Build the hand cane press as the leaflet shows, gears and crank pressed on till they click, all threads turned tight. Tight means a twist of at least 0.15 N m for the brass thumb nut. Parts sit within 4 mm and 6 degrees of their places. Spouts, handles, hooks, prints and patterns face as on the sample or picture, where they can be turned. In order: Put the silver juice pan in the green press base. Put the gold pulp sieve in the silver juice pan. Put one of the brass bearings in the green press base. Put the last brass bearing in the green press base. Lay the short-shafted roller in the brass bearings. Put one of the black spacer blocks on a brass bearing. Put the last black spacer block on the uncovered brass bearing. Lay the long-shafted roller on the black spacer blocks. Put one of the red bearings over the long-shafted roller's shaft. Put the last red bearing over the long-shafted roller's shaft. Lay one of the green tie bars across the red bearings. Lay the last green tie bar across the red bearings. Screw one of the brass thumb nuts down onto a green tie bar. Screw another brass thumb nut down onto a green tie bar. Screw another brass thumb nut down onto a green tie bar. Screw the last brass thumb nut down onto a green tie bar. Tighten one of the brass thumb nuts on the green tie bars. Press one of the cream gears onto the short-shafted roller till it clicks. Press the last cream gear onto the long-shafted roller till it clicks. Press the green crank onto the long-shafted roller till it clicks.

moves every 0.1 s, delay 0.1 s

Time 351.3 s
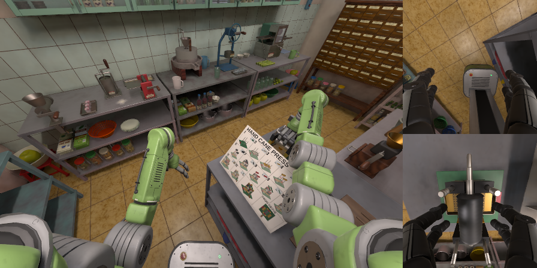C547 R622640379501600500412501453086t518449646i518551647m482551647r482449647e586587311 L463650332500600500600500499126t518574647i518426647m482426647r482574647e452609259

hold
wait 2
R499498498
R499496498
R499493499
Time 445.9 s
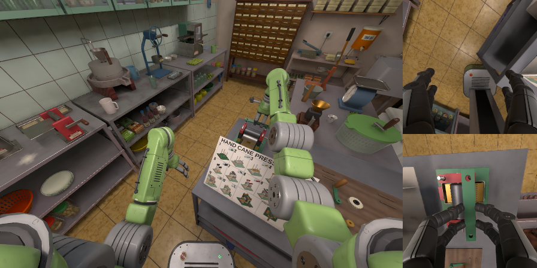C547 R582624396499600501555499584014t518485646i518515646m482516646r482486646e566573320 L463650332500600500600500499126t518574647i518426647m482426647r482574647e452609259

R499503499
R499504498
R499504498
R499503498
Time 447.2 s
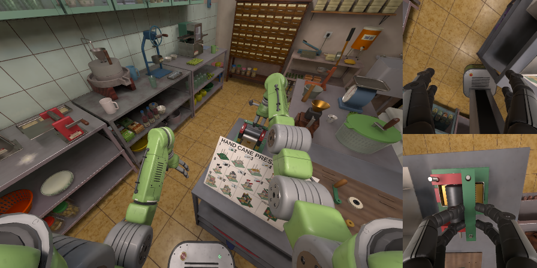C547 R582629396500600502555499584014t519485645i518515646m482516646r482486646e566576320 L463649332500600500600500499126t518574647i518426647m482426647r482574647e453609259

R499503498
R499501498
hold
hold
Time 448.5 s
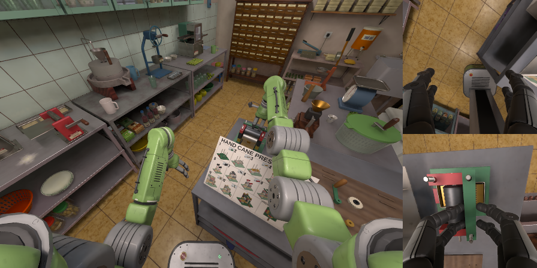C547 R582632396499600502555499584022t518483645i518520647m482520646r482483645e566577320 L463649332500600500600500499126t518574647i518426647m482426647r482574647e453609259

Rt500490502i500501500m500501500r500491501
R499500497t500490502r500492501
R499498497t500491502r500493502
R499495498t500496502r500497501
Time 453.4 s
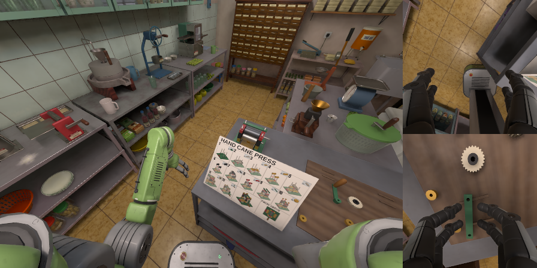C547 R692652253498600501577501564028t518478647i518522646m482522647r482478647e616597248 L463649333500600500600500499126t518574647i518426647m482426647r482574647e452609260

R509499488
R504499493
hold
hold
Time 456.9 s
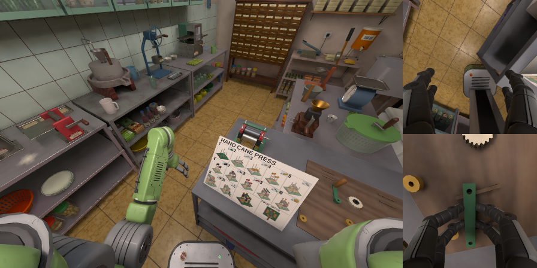C547 R694665247500600500576500565015t518485646i518516646m482516647r482484646e617602245 L463649333500600500600500499126t518574647i518426647m482426647r482574647e452609260

R499494500i500457471m500457470
R499488500i500457471
R497481503t500531482
R492476509e495497505
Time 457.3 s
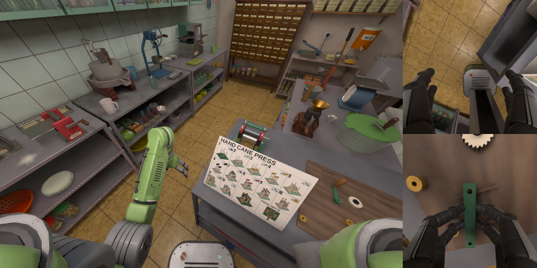C547 R694663248500600500576500565014t519485646i518516646m482515646r482485646e617601245 L463649333500600500600500499126t518574647i518426647m482426647r482574647e452609260

R484478522500499500500e489504511
R476484535500498500500
R469487545500497501500
R465487549
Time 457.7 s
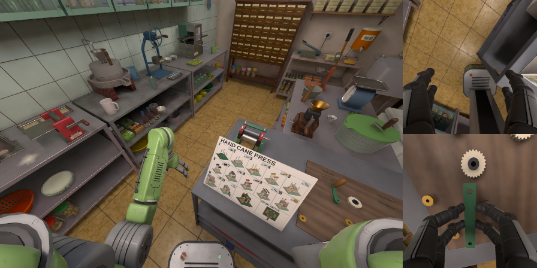C547 R688656257501600500575499566014t519486646i518516646m482515646r482485646e612603250 L463650333500600500600500499126t518574647i518426647m482426647r482574647e452610260

R464487550500499501500
R463487549500498501500
R463486548
R462486548
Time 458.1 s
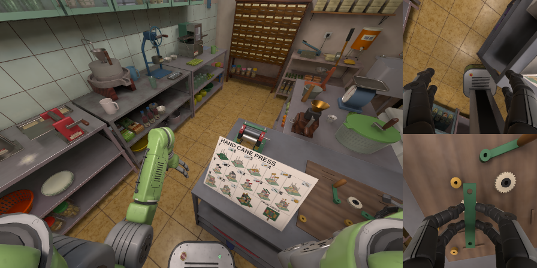C547 R672650280501600499573500569014t519486646i518516646m482515646r482485646e601604258 L463650333500600500600500499126t518574647i518426647m482426647r482574647e452610260

R462487548501499501500
R461486548
R460486547e481495516
R460486546500499500500
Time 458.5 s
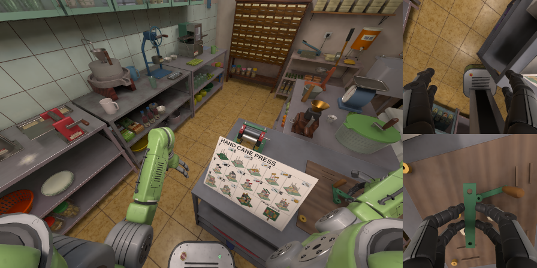C547 R656644301500600500572500569014t519486646i518516646m482515646r482485646e591602265 L463650333500600500600500499126t518574647i518426647m482426647r482574647e452610260

R460486545
R459485546501499501500
R458485545
R458484544500499501500
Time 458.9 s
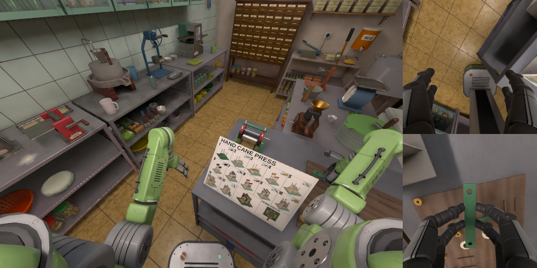C547 R639639321500600500571500570014t519486646i518516646m482515646r482485646e583598271 L463650333500600500600500499126t518574647i518426647m482426647r482574647e452610260

R458484543
R457484543501498500500
R457484542501498500500
R457484542500498501500e489487523
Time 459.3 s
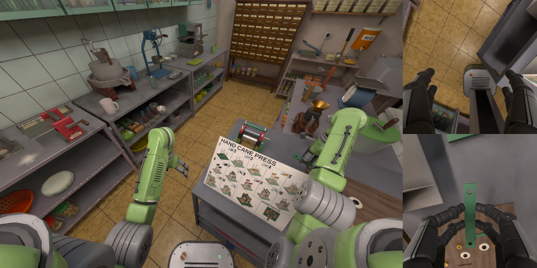C547 R621633340501600500570500572014t519486646i518516646m482515646r482485646e577591279 L463650333500600500600500499126t518574647i518426647m482426647r482574647e452610259

R457484542501497501500
R457485542501497500500
R458486542501496500500
R458486542501495500500e489490532
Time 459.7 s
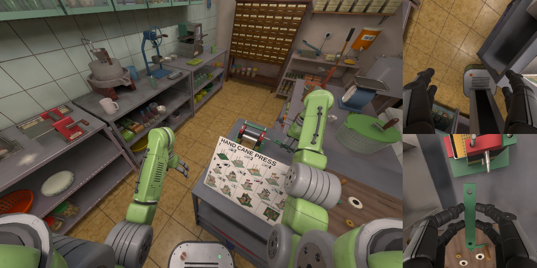C547 R603627358500600500567500574014t519486646i518516646m482515646r482485646e572585289 L463650332500600500600500499126t518574647i518426647m482426647r482574647e452610259

R458488543501495500500e488492535
R459491544501494500500e487489536
R462494542501494500500e487488534 Le500499501
R466497538501494500500e488489531
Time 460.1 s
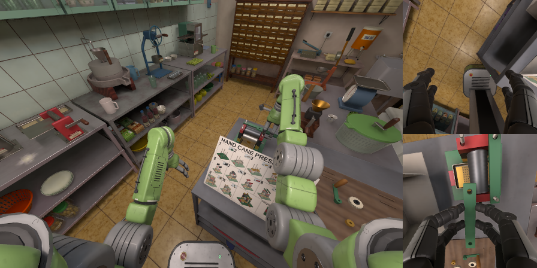C547 R585622378500600500560500580014t519486646i518516646m482515646r482485646e566579304 L463649332500600500600500499126t518574647i518426647m482426647r482574647e452609259

R473498531501495500500e490490526
R479499523501496500500e492492520
R486499515501497500500e495496514 Le500499502
R492499509501498500500e497498508
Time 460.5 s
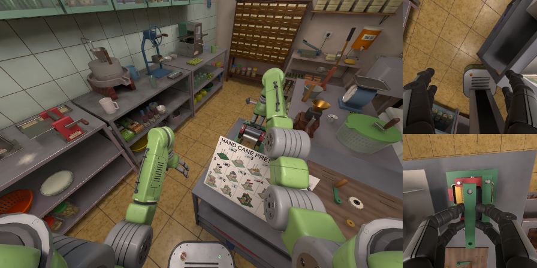C547 R574622390500600499555501584014t519486646i518516646m482515646r482485646e562574315 L463649332500600500600500499126t518574647i518426647m482426647r482574647e453609259

hold
hold
R500499499501500500500
R500499499
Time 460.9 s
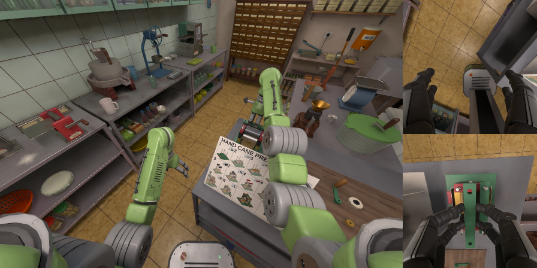C547 R573622392500600500554500584014t519486646i518516646m482515646r482485646e561574317 L463649332500600500600500499126t518574647i518426647m482426647r482574647e453609259

hold
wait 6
R500498497
hold
hold
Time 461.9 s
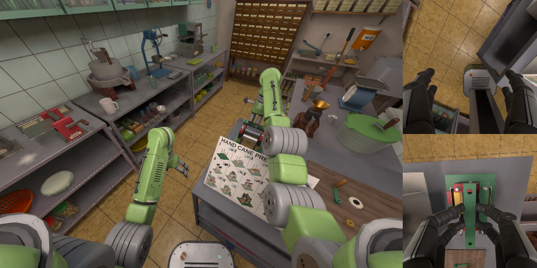C547 R573622392500600500554500584014t519486646i518516646m482515646r482485646e561575317 L463649332500600500600500499126t518574647i518426647m482426647r482574647e453609259

hold
R498499496
R496500493500499500500
R493501490
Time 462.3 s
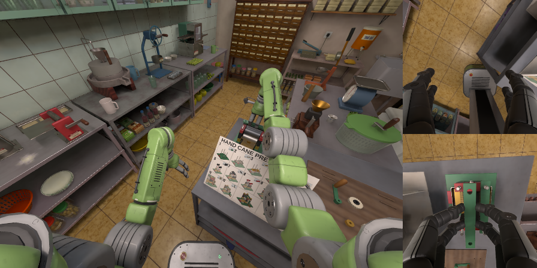C547 R573623391500600500554500584014t519486646i518516646m482515646r482485646e561575316 L463649332500600500600500499126t518574647i518426647m482426647r482574647e452609259

R492501488
R493502489499499500500
R495503492
R497505495
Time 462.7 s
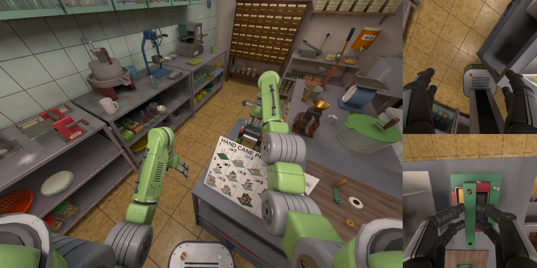C547 R570624387500600500552500585014t519486646i518516646m482515646r482485646e559578313 L463649332500600500600500499126t518574647i518426647m482426647r482574647e453609259

R499505498
R499504499
R499503498
R499503498
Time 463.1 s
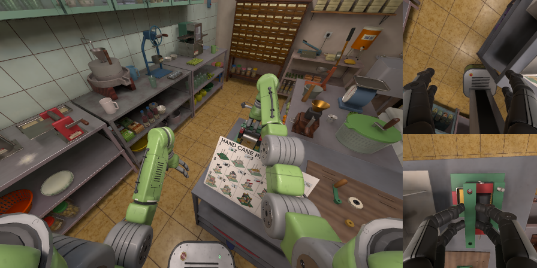C547 R569626387500600499552501585014t519486646i518516646m482515646r482485646e559579312 L463649332500600500600500499126t518574647i518426647m482426647r482574647e453609259

hold
R500500498
hold
hold
R499501499
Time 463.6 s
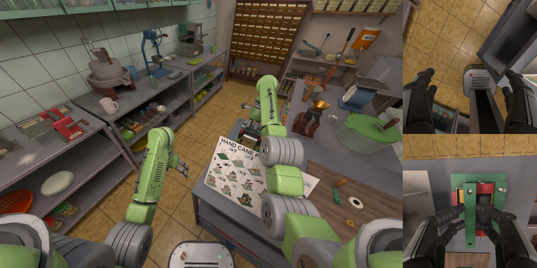C547 R570627387500600499552501585014t519486646i518516646m482515646r482485646e559580312 L463649332500600500600500499126t518574647i518426647m482426647r482574647e453609259

R499503499
R500505498
R500507498
R499506499
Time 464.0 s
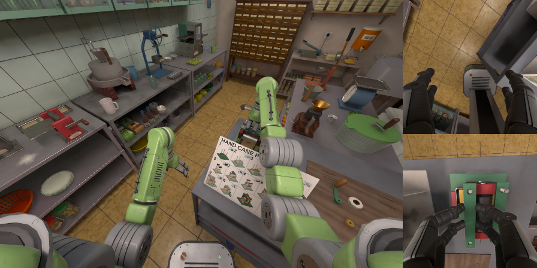C547 R570630387500600499552501585014t519486646i518516646m482515646r482485646e559582312 L463649332500600500600500499126t518574647i518426647m482426647r482574647e453609259

R499504499
R500503498
hold
hold
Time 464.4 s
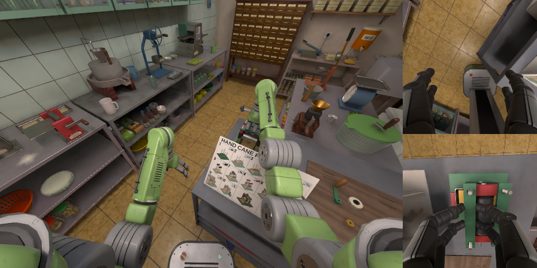C547 R570632387500600499552501585014t519486646i518516646m482515646r482485646e559583312 L463649332500600500600500499126t518574647i518426647m482426647r482574647e453609259

Rt500516492i500475488m500475488r500525488
Rt500499500i500499500m500499500r500501500
Ri500501500m500501500r500499500
Rt500499500i500501500m500501500r500499500
Rt500499500i500501500m500501500r500499500
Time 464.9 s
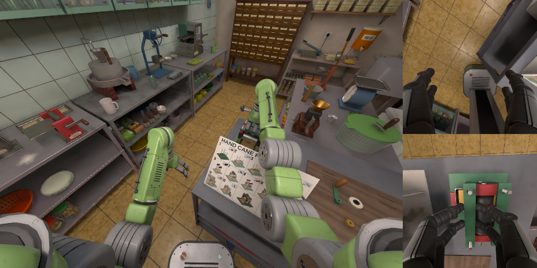C547 R570632387500600500552500585018t519483646i518517646m482517646r482483646e559583312 L463649332500600500600500499126t518574647i518426647m482426647r482574647e453609259

Rt500498500i500502500m500502500r500498500
Rt500491500i500509500m500509500r500492500
Rt500491500i500511500m500512500r500491500
Ri500512500m500513500
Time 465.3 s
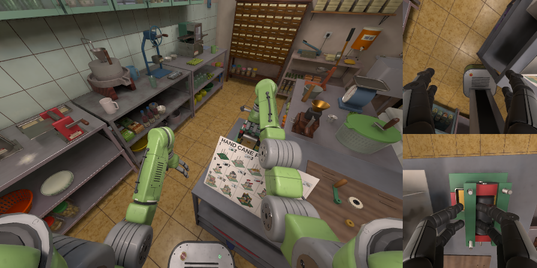C547 R570631387500600500552500585025t519479646i518520646m482519646r482480646e559583312 L463649332500600500600500499126t518574647i518426647m482426647r482574647e453609259

R500501499i500511501m500512500
Rt500499500i500509501m500510501
R500502500500500500500i500508501m500508501
R500501500i500507502m500506502
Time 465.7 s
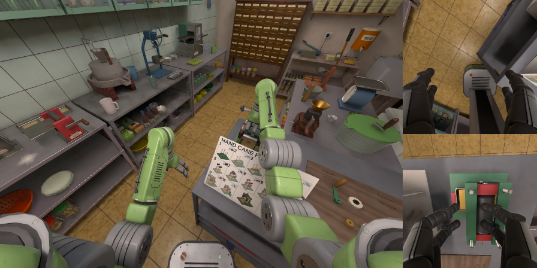C547 R570631387500600500552500585039t519473646i518528645m482529645r482473647e559583312 L464649333500600500600500499126t518574647i518426647m482426647r482574647e453609260

R500499500i500506502
R500495499
R500490499i500503501m500502501
R500484499i500498500m500497500
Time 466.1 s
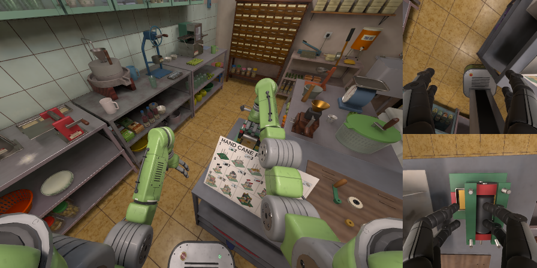C547 R570631387500600500552500585043t519473646i518532647m482533647r482473647e559582312 L463649333500600500600500499126t518574647i518426647m482426647r482574647e453609260

R500480498i500495500m500494500
R499481498i500494499
R499485499
R501492497i500498500
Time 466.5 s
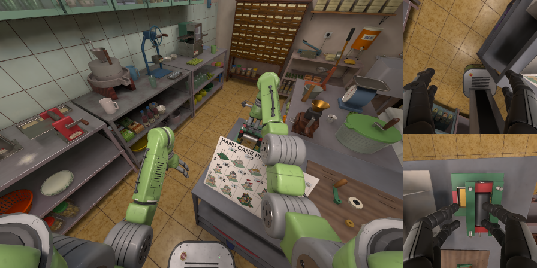C547 R570623387500600500552500585041t519473646i518530647m482529647r482473647e559577312 L463649332500600500600500499126t518574647i518426647m482426647r482574647e453609259

R505497495
R510500491
R516500485
R524501478500499500500e511511487
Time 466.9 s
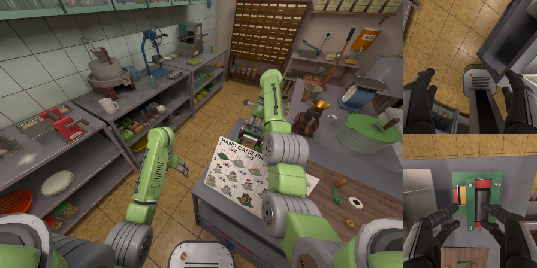C547 R572621385500600500552500585039t519473646i518528647m482528647r482473647e560576311 L463649332500600500600500499126t518574647i518426647m482426647r482574647e453609259

R531502473e513513482
R537504467500498500500e515513479
R540507462500496500500e516515475 Le500499502
R540510458499495500500e514517473
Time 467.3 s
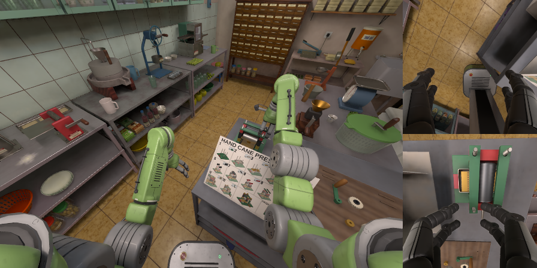C547 R585622374500600500551500586039t519473646i518528647m482528647r482473647e565581302 L463649332500600500600500499126t518574647i518426647m482426647r482574647e453609259

R539513456499495500500e512514470
R537516455499494500500
R534517454499492499500
R532517453499492499500
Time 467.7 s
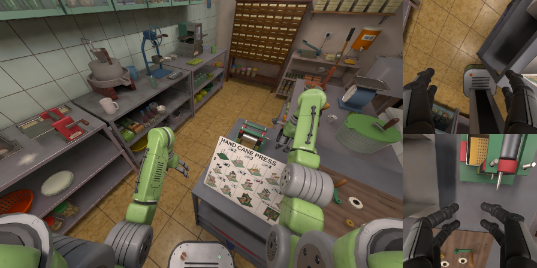C547 R602628356500600501544500590039t519473646i518528647m482528647r482473647e570589289 L463649332500600500600500499126t518574647i518426647m482426647r482574647e452609259

R532517452499492500500
R531517451499492500500
R530517451500491500500
R530516451500491500500e504521476 Le500499501
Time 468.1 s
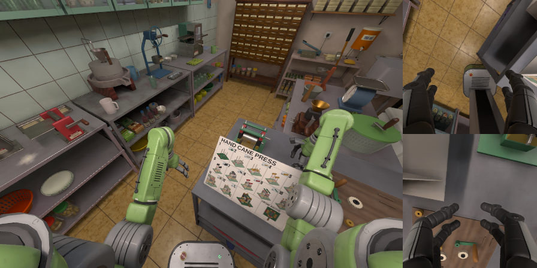C547 R616636336500600500532500595039t519473646i518528647m482528647r482473647e573597276 L463649333500600500600500499126t518574647i518426647m482426647r482574647e452609260

R530515450499491500500e505519479
R529513450499491499500e505517481 Le500500501
R529512450499491499500e505512481
R529511450499491500500e506507482
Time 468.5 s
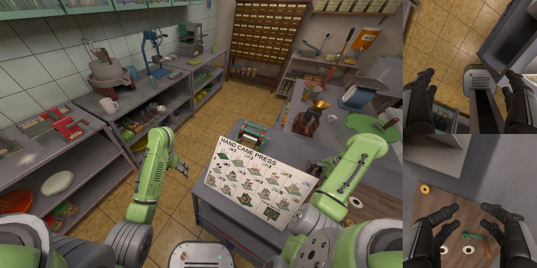C547 R629642315500600501519499598039t519473646i518528647m482528647r482473647e575605266 L463649333500600500600500499126t518574647i518426647m482426647r482574647e452609260

R530510450499491500500e508505484
R530508449500490499500e509503485
R530507449500490499500e509501485
R530506449499490499500e513500486
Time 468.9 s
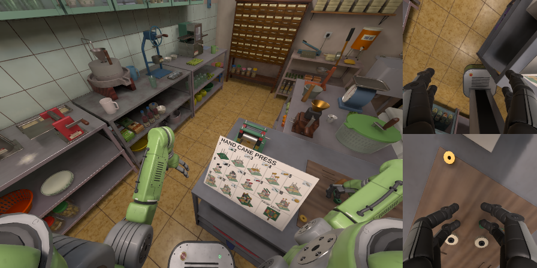C547 R642647294499600501505499600039t519473646i518528647m482528647r482473647e578608259 L463649333500600500600500499126t518574647i518426647m482426647r482574647e452609260

R530505449499490499500e514498487
R530504449499490499500e518500487 Le500499500
R530503449500490499500e521502486
R528502451500491500500e522504486 Le500500500
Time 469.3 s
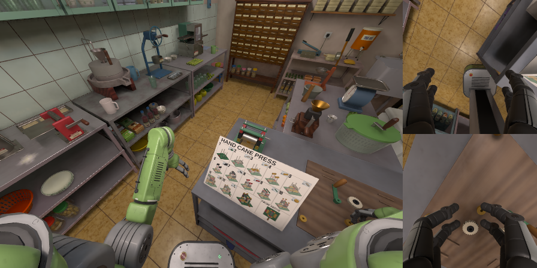C547 R656650272499600500490500599039t519473646i518528647m482528647r482473647e584608253 L463649333500600500600500499126t518574647i518426647m482426647r482574647e452609260

R525502454499492499500
R521501461499494499500
R516501469499495499500
R512500478500496499500
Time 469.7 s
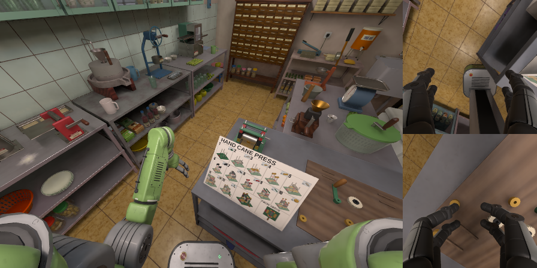C547 R667652252499600501478499598039t519473646i518528647m482528647r482473647e593608247 L463649333500600500600500499126t518574647i518426647m482426647r482574647e452609260

R507500486
R504499492500499499500
R501499497
hold
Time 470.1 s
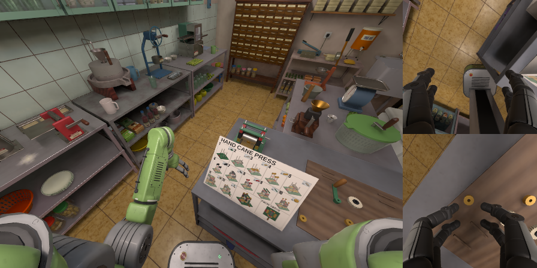C547 R671652246499600501474499597039t519473646i518528647m482528647r482473647e596608244 L463649333500600500600500499126t518574647i518426647m482426647r482574647e452609260

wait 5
R499499500
hold
hold
hold
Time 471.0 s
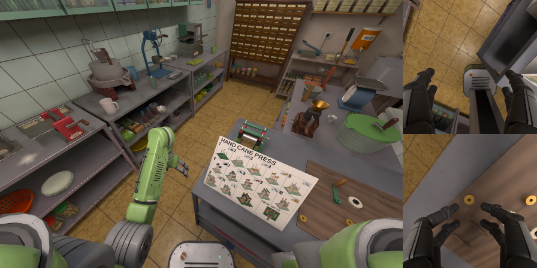C547 R671652246500600500474500597039t519473646i518528647m482528647r482473647e596609244 L463649333500600500600500499126t518574647i518426647m482426647r482574647e452609260

R499503499
R499508499
R499516499499500500500
R500520499
R500521499500501500500
